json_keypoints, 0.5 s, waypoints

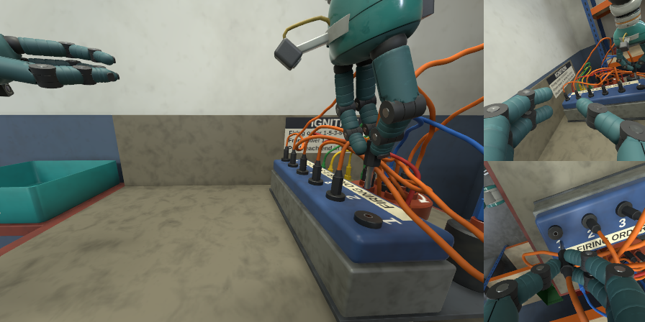R 371 -170 1050, 5 -31 -95, 95 -27 14, 4, tips 0 -12 145, 12 8 146, -12 10 146. L 470 174 1143, 40 -92 0, -82 -36 -45, 26, tips 0 22 146, 12 -21 146, -12 -21 146. Base. Head -4 13. Camera 201 -7 1071, 97 -7 -23, -7 -100 0
{"right": {"points": [365.4, -132.1, 1164.3, 359.9, -166.6, 1048.9, 382.3, -172.8, 1052.1], "thumb": [0.0, -11.5, 144.5], "index": [11.5, 7.8, 146.3], "middle": [-11.5, 10.5, 146.2]}, "left": {"points": [422.3, 284.6, 1142.8, 450.8, 166.2, 1132.8, 488.8, 182.7, 1153.6], "thumb": [0.0, 22.5, 145.8], "index": [11.5, -21.4, 146.2], "middle": [-11.5, -20.6, 146.4]}, "base": [0.0, 0.0, 0.000], "head": [-0.075, 0.234]}

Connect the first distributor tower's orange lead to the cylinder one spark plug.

{"right": {"points": [363.2, -134.2, 1152.4, 359.4, -168.9, 1037.1, 378.5, -174.2, 1039.8], "thumb": [0.0, 7.3, 134.7], "index": [11.5, -7.7, 139.0], "middle": [-11.5, -8.2, 137.3]}, "left": {"points": [421.5, 284.0, 1142.2, 449.6, 165.3, 1132.4, 488.3, 182.2, 1154.0], "thumb": [0.0, 23.0, 145.7], "index": [11.5, -21.5, 146.3], "middle": [-11.5, -20.5, 146.3]}, "base": [0.8, -0.5, 0.000]}
